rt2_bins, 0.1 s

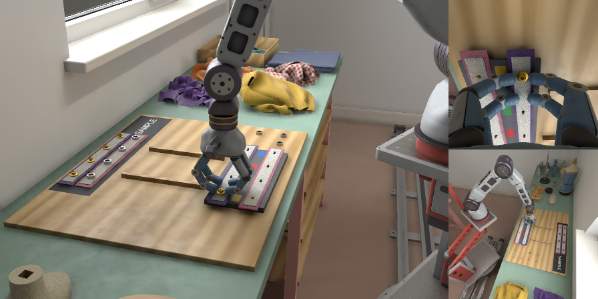R 597 -361 30, 0 0 -100, 48 -88 0, 18, tips 19 -18 131, 18 16 131, -18 14 130, -18 -14 130. Base. Camera 1322 362 581, -65 -64 -41, -71 71 0

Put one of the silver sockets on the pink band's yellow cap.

0 128 128 129 128 128 128 204 128 129 128 128 128 128 128 128 128 128 128 128 128 128 128
